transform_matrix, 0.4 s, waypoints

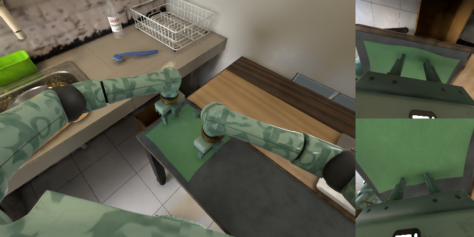R 401 -37 794, -1 0 -100, 81 -59 -1, 50. L 519 126 796, -1 0 -100, 81 -58 -1, 49. Base. Head 12 55. Camera 141 15 1353, 56 12 -82, 21 -98 0
right matrix: 0.589 0.808 -0.011 0.401 0.808 -0.589 -0.001 -0.037 -0.007 -0.008 -1.000 0.794; gripper: 0.050
left matrix: 0.584 0.811 -0.005 0.519 0.811 -0.584 0.002 0.126 -0.001 -0.006 -1.000 0.796; gripper: 0.049
base: 0.000 0.000 0.000
head: 0.212 0.959

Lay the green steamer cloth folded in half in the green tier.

right matrix: 0.589 0.808 -0.009 0.401 0.808 -0.589 0.000 -0.037 -0.005 -0.007 -1.000 0.787
left matrix: 0.584 0.812 -0.004 0.519 0.812 -0.584 0.002 0.126 -0.001 -0.004 -1.000 0.787
base: 0.000 0.000 0.001
head: 0.214 0.958
